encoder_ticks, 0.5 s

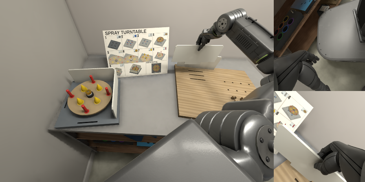R joints 121 100 -108 87 71 -68 20, 415 -653 1036, 0 0 -100, 85 -53 0, 0, tips 12 34 103, 20 46 105, 5 46 105, -8 35 47, -18 35 43. L joints 13 35 -106 61 -12 -19 64, 110 257 432, -30 35 -89, -57 68 47, 81, tips 13 10 103, 18 -89 104, 3 -90 105, -11 -90 102, -24 -88 86. Torso joints 712. Base. Head -32 52. Camera 115 -42 1376, 52 -33 -79, -53 -85 0
3424,3182,824,3033,2861,1279,2279,0,12,34,103,20,46,105,5,46,105,-8,35,47,-18,35,43,2193,2449,846,2746,1911,1832,2780,81,13,10,103,18,-89,104,3,-90,105,-11,-90,102,-24,-88,86,712,0,0,2048,1682,2637

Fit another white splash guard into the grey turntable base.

3434,3146,852,3243,2907,1222,2329,0,19,69,81,16,26,95,4,28,94,-8,35,47,-18,36,42,2193,2448,846,2745,1911,1833,2781,81,13,10,103,18,-89,104,3,-90,105,-11,-90,102,-24,-88,86,712,0,0,2048,1682,2637
